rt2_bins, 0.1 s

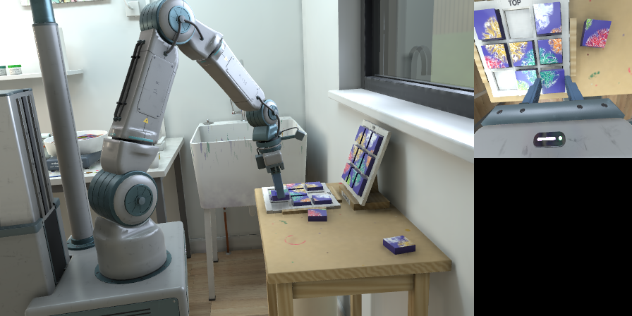R 448 228 51, 16 -3 -99, -12 -99 1, 47. Camera 202 -848 434, 12 96 -25, 99 -14 -8

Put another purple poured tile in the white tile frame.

0 127 128 125 128 128 128 157
